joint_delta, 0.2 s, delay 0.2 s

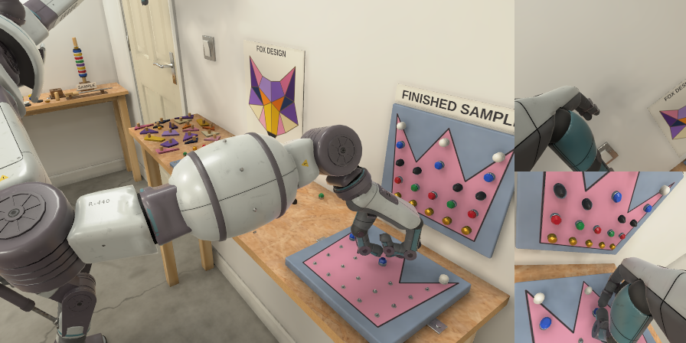R joints 44 70 -6 85 47 -68 39, 694 -769 880, -1 0 -100, 78 -63 0, 0, tips 24 45 133, 28 69 135, 9 54 92. L joints 149 46 -72 133 73 -102 80, 561 94 1345, 36 3 -93, -93 1 -36, 119, tips 22 14 152, 30 -130 154, 6 -130 154. Torso joints 410. Base. Camera 249 -1147 1346, 39 80 -46, 89 -45 -3

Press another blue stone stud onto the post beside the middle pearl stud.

R497497499498498505500500t500506500i500497500m500500500 B500500500
